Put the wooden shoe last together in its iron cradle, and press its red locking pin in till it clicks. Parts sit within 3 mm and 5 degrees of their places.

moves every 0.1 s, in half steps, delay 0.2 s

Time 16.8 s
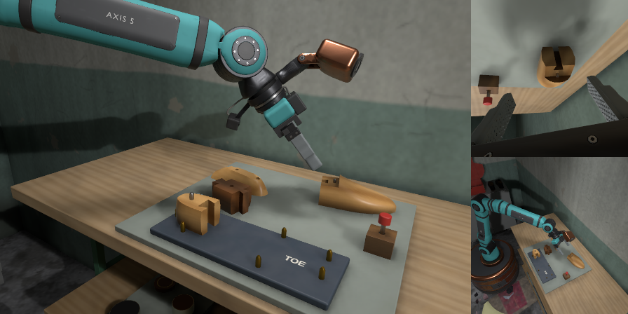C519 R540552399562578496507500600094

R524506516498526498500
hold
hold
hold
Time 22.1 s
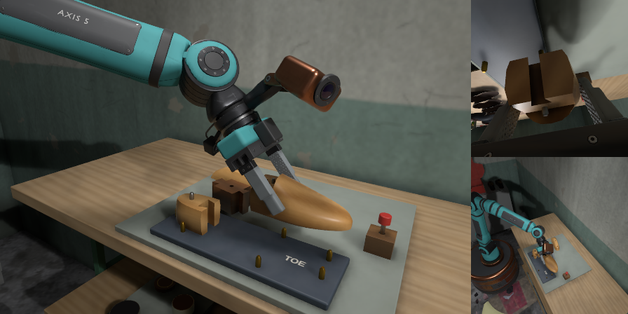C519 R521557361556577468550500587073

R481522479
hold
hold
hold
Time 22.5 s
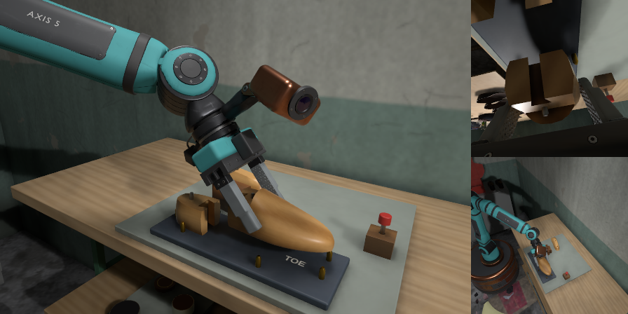C519 R514560354554577466553501585073

R502502498
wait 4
R504504501
hold
hold
hold
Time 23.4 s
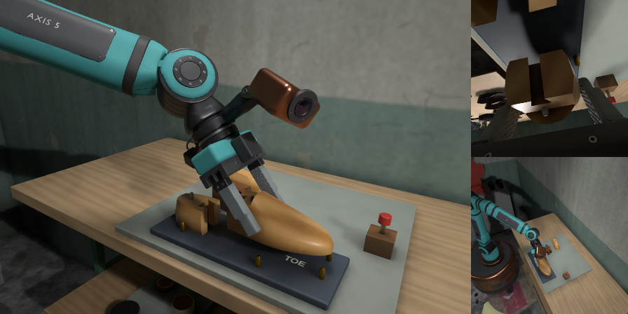C519 R514561354554577466553501585073

hold
R502504498
R502508498
R502516500
R502524500
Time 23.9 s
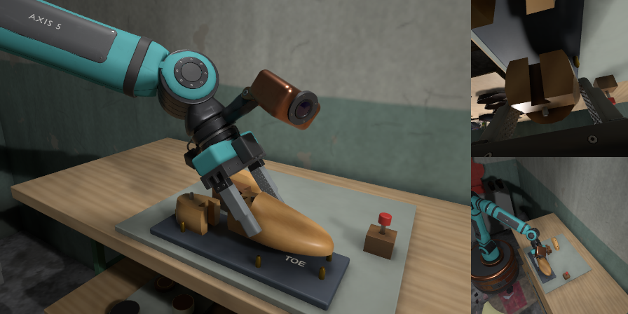C519 R515562354554577466553501585073

R502528500
R502528498
R502524498
R503520496
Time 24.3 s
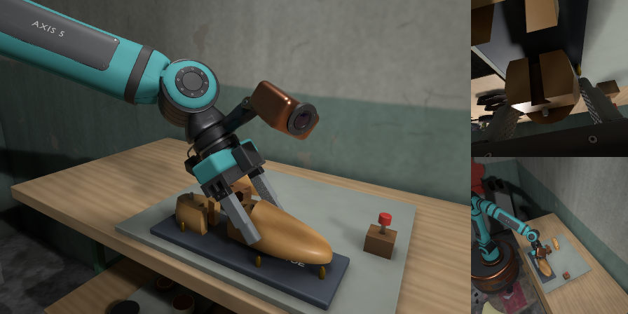C519 R515566354554577466553501585073

R502516498
R502514498
hold
hold
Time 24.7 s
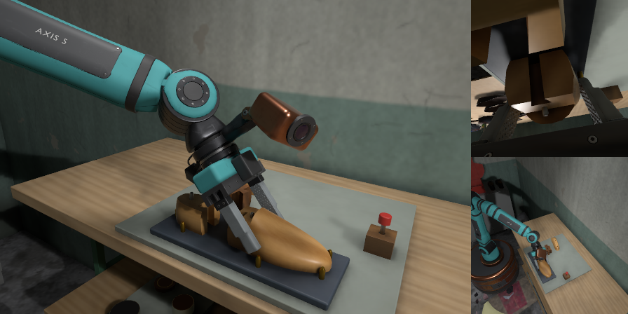C519 R515568354554577466553501585073

hold
R502504498500502500519
hold
hold
hold
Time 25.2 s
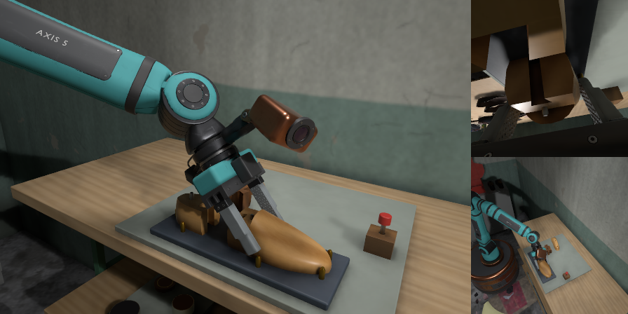C519 R515569354554577466553500585088

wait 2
R500490500500500500496
R497474504
R490450515
R481434532500502502500
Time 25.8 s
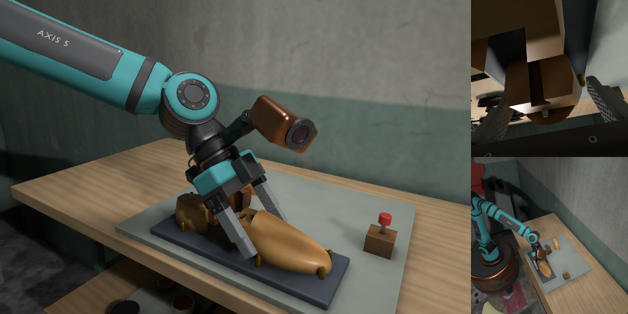C519 R515569354554577465554501584088

R471426558502506502500
R463430584502510502500
R457444603504514503500
R453456616503516505500
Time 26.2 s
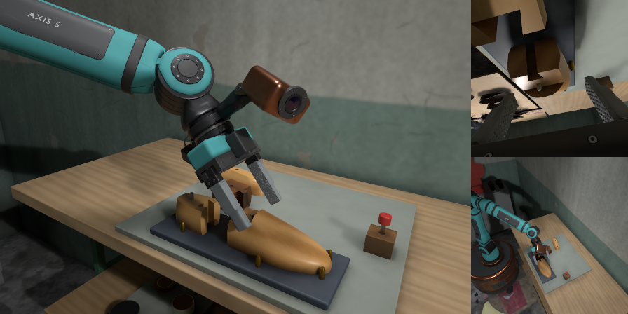C519 R511557361553577465555501584088

R449474624503516505500
R447490628503516505500
R447506624503516505500
R451518616503514505500
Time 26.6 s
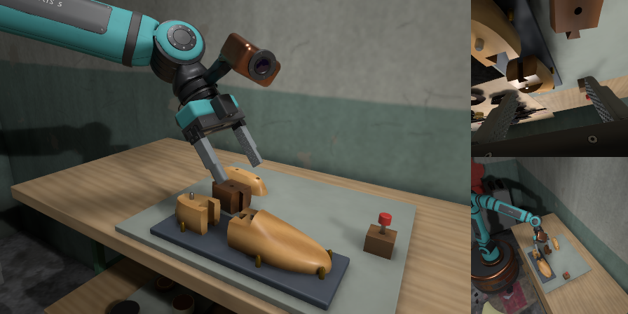C519 R502550380548578461562500578088

R462522593503512505500
R474520567
R487514536502506502500
hold
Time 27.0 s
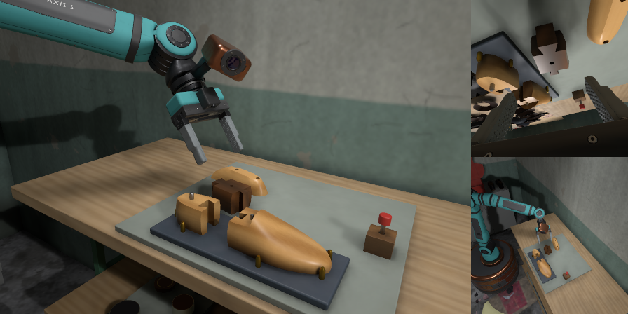C519 R495552396545579459568500574088

hold
R502504500
hold
hold
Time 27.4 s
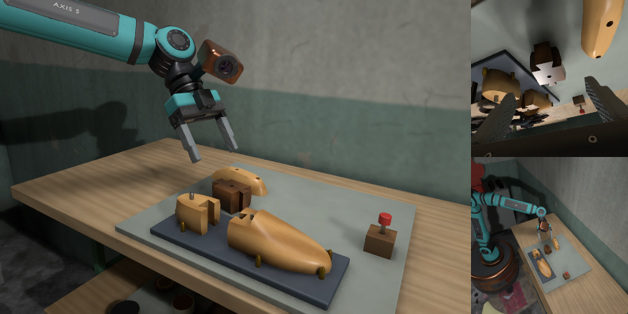C519 R493553401543580458569500572088

R507512493502500500478
R514526486
R524548475
R533564468500498500500
R536572465
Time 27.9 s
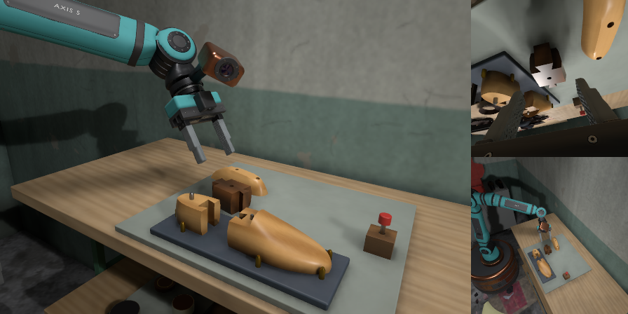C519 R494555400543580459569500572066

R536574465
R531562470
R526552476
R519538483
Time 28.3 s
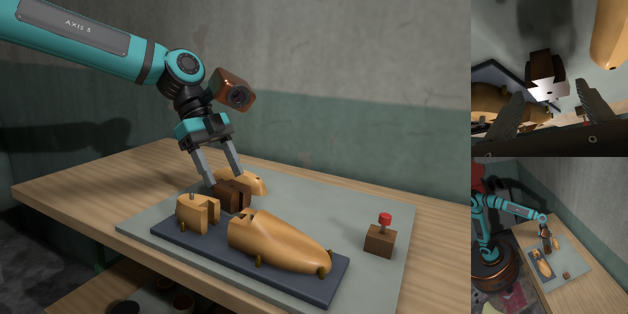C519 R499565395543580459569500572066

R514526488
hold
hold
hold
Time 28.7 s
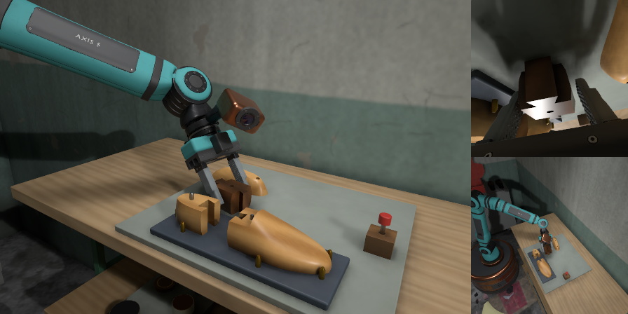C519 R502572392543580459569500572066

hold
R502502498500500500460
R502502498500500500460
R502502498500500500460
R502502498500500500490
